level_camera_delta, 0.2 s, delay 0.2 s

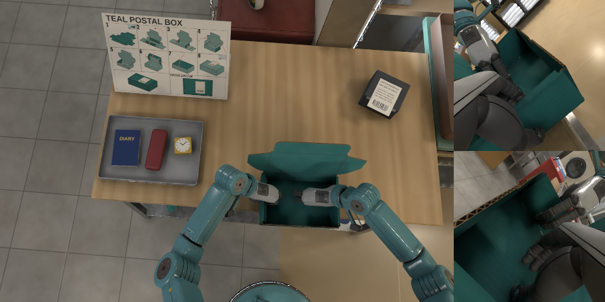R 262 1230 246, -1 96 27, -100 -3 6, 33, tips 15 23 124, 21 71 125, 4 70 125. L 119 1223 231, -1 100 0, -100 -1 4, 15, tips 15 -33 123, 21 -62 124, 4 -63 123. Base. Camera 1249, 0 95 31, 100 0 0

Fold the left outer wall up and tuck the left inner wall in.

R502514499499500498501t505503500i500506501m500499500 L499496501500500499485t503474490i500517495m500509498 B500500500
